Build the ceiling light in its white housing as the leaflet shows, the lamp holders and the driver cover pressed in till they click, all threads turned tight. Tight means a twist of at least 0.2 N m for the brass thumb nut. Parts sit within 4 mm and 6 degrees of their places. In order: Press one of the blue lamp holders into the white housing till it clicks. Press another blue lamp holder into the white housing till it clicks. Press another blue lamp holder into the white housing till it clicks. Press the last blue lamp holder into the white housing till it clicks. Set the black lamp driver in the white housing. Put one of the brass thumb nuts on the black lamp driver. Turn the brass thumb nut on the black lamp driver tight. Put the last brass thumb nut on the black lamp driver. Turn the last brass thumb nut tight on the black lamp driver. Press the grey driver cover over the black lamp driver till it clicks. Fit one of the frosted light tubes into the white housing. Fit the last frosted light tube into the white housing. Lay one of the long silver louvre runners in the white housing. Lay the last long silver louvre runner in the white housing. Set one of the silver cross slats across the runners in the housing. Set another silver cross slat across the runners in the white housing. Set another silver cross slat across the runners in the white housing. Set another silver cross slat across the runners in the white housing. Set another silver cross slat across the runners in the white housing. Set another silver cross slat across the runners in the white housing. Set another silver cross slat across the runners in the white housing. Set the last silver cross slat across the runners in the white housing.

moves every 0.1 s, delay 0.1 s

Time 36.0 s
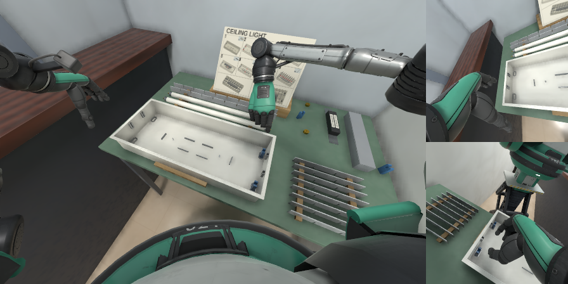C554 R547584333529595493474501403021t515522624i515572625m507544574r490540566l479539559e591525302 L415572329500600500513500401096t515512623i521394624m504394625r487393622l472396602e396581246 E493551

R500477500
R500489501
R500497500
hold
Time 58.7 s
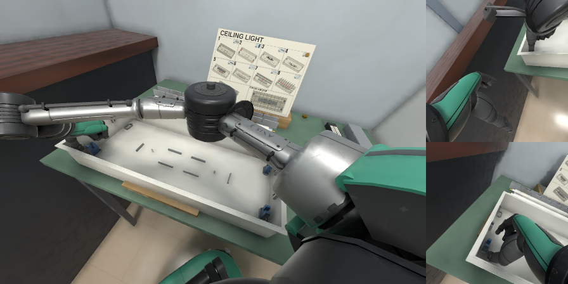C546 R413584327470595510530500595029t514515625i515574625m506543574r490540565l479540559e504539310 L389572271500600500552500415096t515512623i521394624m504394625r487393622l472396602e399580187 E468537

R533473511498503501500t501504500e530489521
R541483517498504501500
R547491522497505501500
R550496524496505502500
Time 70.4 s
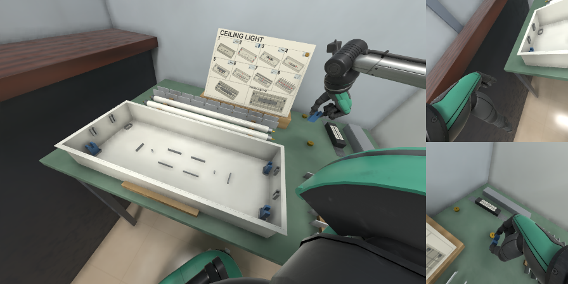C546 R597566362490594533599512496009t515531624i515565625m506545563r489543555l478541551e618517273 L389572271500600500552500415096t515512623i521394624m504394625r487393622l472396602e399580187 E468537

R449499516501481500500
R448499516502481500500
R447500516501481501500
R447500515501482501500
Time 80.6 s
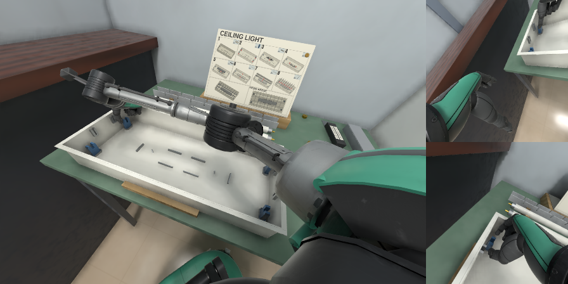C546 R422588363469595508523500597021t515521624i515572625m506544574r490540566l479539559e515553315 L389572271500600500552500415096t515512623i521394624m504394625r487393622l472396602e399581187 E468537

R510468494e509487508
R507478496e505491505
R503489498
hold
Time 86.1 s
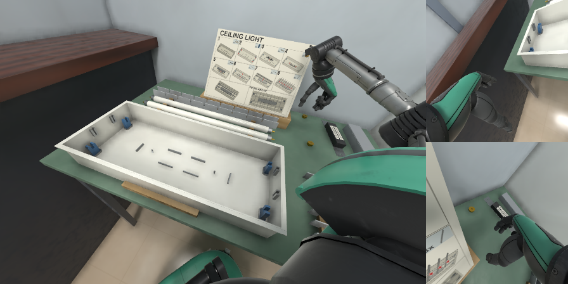C546 R616573385488599503599512498058t515510625i523583626m506583625r490540566l479539560e606535299 L389572271500600500552500415096t515512623i521394624m504394625r487393622l472396602e399581187 E468537

R554503492500509497500
R553503490499510496500
R551507488498510495500
R547512486498509495500
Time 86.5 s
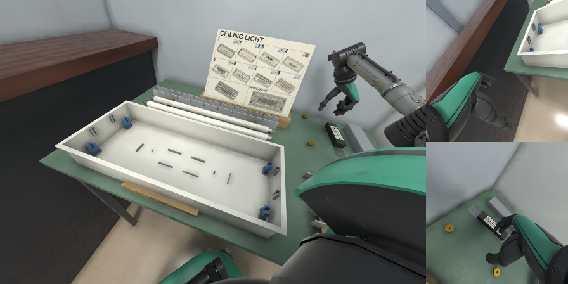C546 R639575381492600503598508484058t515510625i523583626m506583625r490540566l479539560e606535300 L389572271500600500552500415096t515512623i521394624m504394625r487393622l472396602e399581187 E468537

R542520487498508495500
R535525489498507495500
R524523493498505496500
R514517496
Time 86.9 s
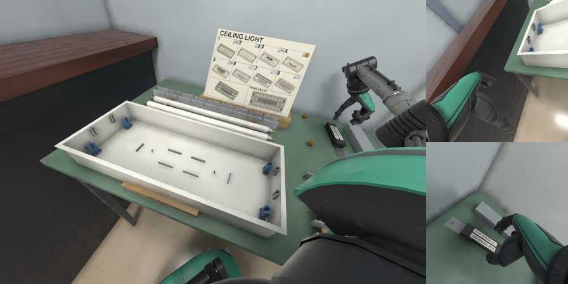C546 R656584376498600500596502473058t515510625i523583626m506583625r490540566l479539560e604538302 L389572271500600500552500415096t515512623i521394624m504394625r487393622l472396602e399581187 E468537

R506509498500501498500
hold
hold
hold
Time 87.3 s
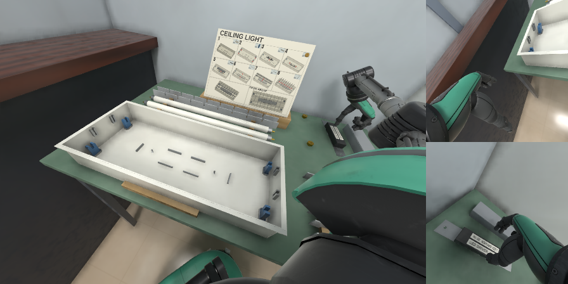C546 R659587376500600500596500472058t515510625i523583626m506583625r490540566l479539560e604539302 L389572271500600500552500415096t515512623i521394624m504394625r487393622l472396602e399581187 E468537

hold
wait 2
R499500501
hold
hold
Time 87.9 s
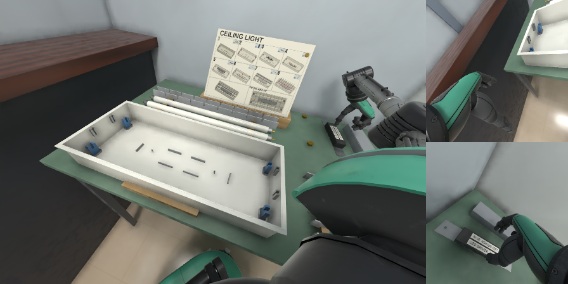C546 R658587376501600500596500472058t515510625i523583626m506583625r490540566l479539560e603539302 L389572271500600500552500415096t515512623i521394624m504394625r487393622l472396602e399581187 E468537

hold
R499503500
R499507499500500501500
R497514499
R497520499
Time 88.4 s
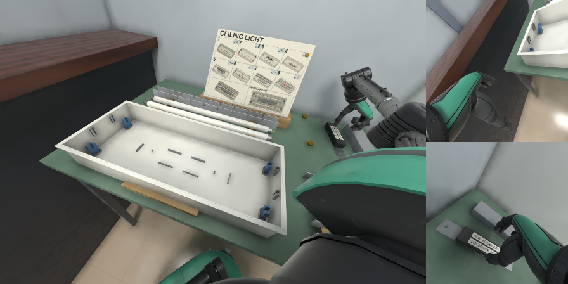C546 R658589376500600500596500472058t515510625i523583626m506583625r490540566l479539560e604539302 L389572271500600500552500415096t515512623i521394624m504394625r487393622l472396602e399581187 E468537

R496522499500499500500
R497521499
R499517499
R499514499
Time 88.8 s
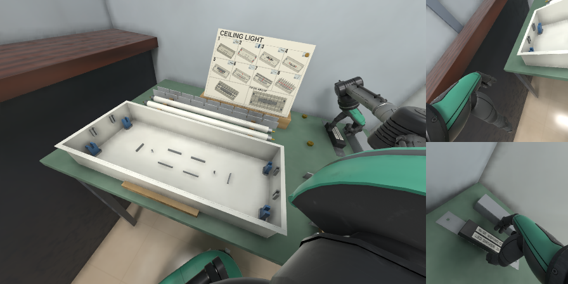C546 R657598375500600500596500473058t515510625i523583626m506583625r490540566l479539560e604541302 L389572271500600500552500415096t515512623i521394624m504394625r487393622l472396602e399581187 E468537

R500510499
R500506500
hold
hold
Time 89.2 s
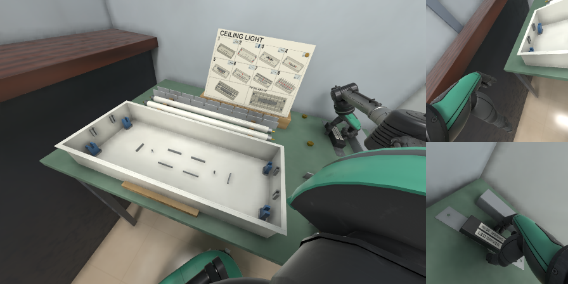C546 R657602375500600500596500473058t515510625i523583626m506583625r490540566l479539560e603542302 L389572271500600500552500415096t515512623i521394624m504394625r487393622l472396602e399581187 E468537

hold
Rt500506500i500495500m500495500
Rt500511500i500489500m500489500
R500500500t500512500i500489500m500488500
Rt500511500m500490500
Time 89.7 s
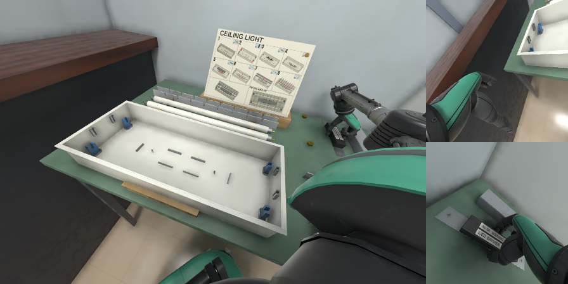C546 R657602375500600500596500473039t515519625i523574626m506574625r490540566l479539560e603542302 L389572271500600500552500415096t515512623i521394624m504394625r487393622l472396602e399581187 E468537

Rt501510498i500494499m500496499r500500499l500500499
Rt502525493i499487497m500489496r500500497l501500497
Rt504540484i498480494m499482492
Rt505541482i498478493m499480492r500500497l501501497
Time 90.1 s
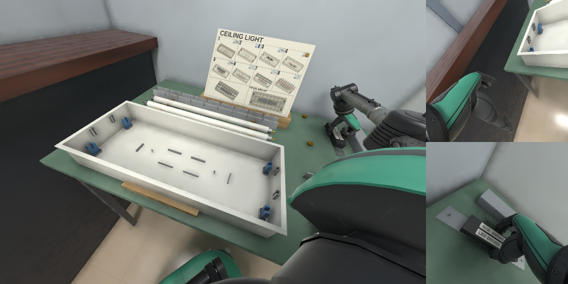C546 R656602375500600500596500473034t515523624i523572625m506572625r490540564l479539557e603542302 L389572271500600500552500415096t515512623i521394624m504394625r487393622l472396602e399580187 E468537

R500497500t505543481i498476492m499477491r500500497l501500497
R500492500t505542482l500500498
R499483500t504539484i497477493m500479492r500500497l500500498
R498472499501499500500t504536486i497480494m500482493l500500498
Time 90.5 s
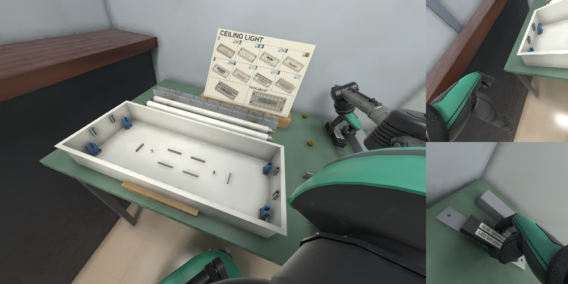C546 R656599375500600500596500473034t515523624i524571625m506571625r490540561l479539555e604541301 L389572271500600500552500415096t515512623i521394624m504394625r487393622l472396602e399580187 E468537

R496462499500497500500t503530490i498483496m500485495r500501497l500501498
R492455499500494500500t502525492i499486496m499487496r500501497l500501498
R486451501500491501500t502522494i499487497m499489497
R482448500500489501500t502520495i498488498r500501498l500501499
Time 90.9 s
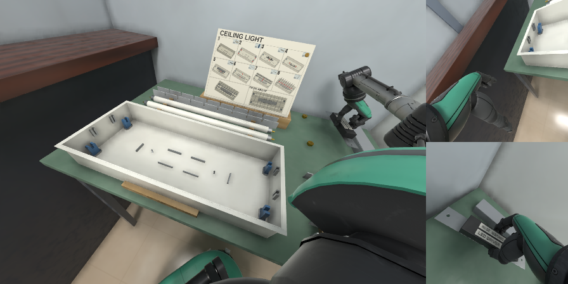C546 R653582375500600500598500481034t515522624i524571625m506572625r490541557l478540552e608534296 L389572271500600500552500415096t515512623i521394624m504394625r487393622l472396602e399580187 E468537

R480447501500488501500t502522494i498488497l500501499
R480446500500488500500t502525493i498487497m500488496r500501499
R479450500500487500500t503527492i499486496m500488496r500501499l500501499
R477458501500485500500t503531490i499484496m500486495
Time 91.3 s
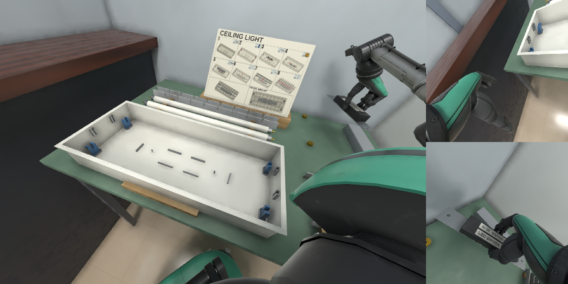C546 R645560375500600500600500498034t515522624i523571626m506571625r490542556l478542551e611528292 L389572271500600500552500415096t515512623i521394624m504394625r487393622l472396602e399580187 E468537

R475469501500484501500t503532490m499485495
R471482499500482501500e507491485
R467490497500481501500t503531490
R464495494500480501500
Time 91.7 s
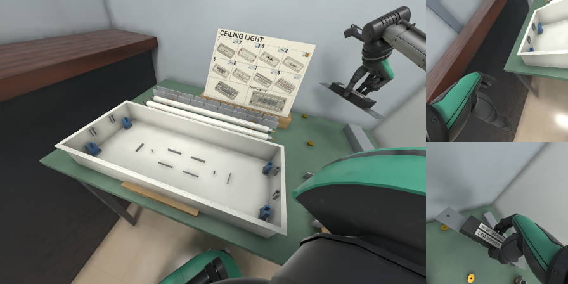C546 R633551375500600500597500524034t515522624i524571626m506571625r490543556l478542551e614523286 L389572271500600500552500415096t515512623i521394624m504394625r487393622l472396602e399580187 E468537

R462495491500480501500t503529491i498485496m500486495
R460496489500480501500
R458496489500480501500t503527492i498486496m500487496
R457497489500480501500
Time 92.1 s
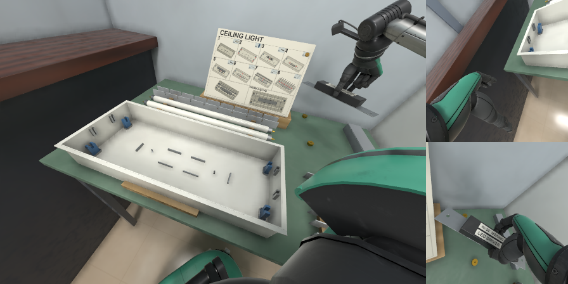C546 R616550371500600500586500551034t515522624i524571626m507571625r490543556l478542551e617519277 L389572271500600500552500415096t515512623i521394624m504394625r487393622l472396602e399580187 E468537

R455496492500480501500
R452496495500480501500
R448496498500480501500
R444496499500481501500
